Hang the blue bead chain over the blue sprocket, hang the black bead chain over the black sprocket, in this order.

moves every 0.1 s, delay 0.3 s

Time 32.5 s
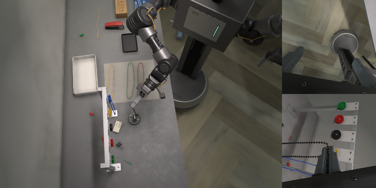C569 R491760334434533433490407464003e502702420 L651718364500600500415500552110e698657408

R475494481493509498500
R478496484495506498500
R480497486497504499500
R484498491
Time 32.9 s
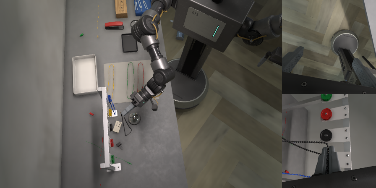C569 R480757323424527441481404480003e508709414 L651718364500600500415500552110e698657408

R489499494
R494499498
hold
hold
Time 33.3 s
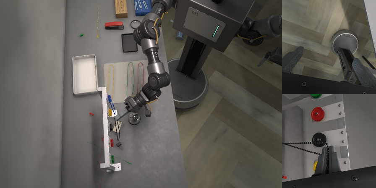C569 R472756318421526444479403485003e510714412 L651718364500600500415500552110e698657408

hold
hold
hold
hold
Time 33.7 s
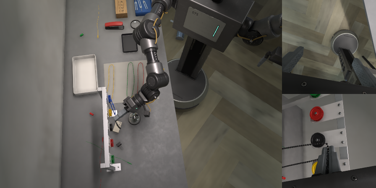C569 R472755318421526444479403485003e510714412 L651718364500600500415500552110e698657408

hold
hold
hold
hold
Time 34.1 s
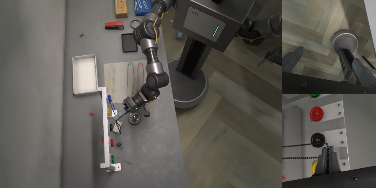C569 R472755318421526444479403485003e510714412 L651718364500600500415500552110e698657408

hold
hold
hold
hold
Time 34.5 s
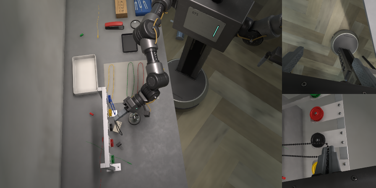C569 R472755318421526444479403485003e510714412 L651718364500600500415500552110e698657408

hold
hold
hold
hold
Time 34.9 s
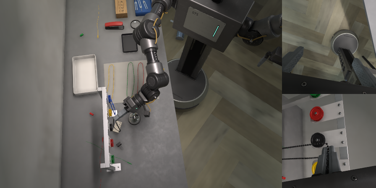C569 R472755318421526444479403485003e510714412 L651718364500600500415500552110e698657408

hold
hold
hold
hold
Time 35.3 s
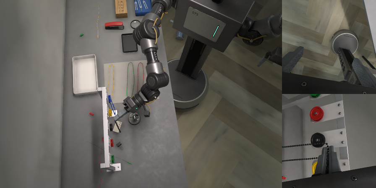C569 R472756318421526444479403485003e510714412 L651718364500600500415500552110e698657408

hold
hold
hold
hold
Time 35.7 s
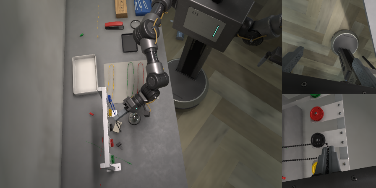C569 R472756318421526444479403485003e510714412 L651718364500600500415500552110e698657408

hold
hold
hold
hold
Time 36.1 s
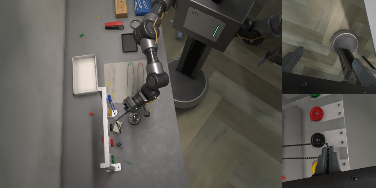C569 R472755318421526444479403485003e510714412 L651718364500600500415500552110e698657408

hold
hold
hold
hold
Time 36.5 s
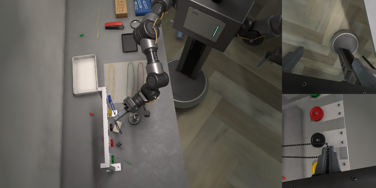C569 R472756318421526444479403485003e510714412 L651718364500600500415500552110e698657408

hold
hold
hold
hold
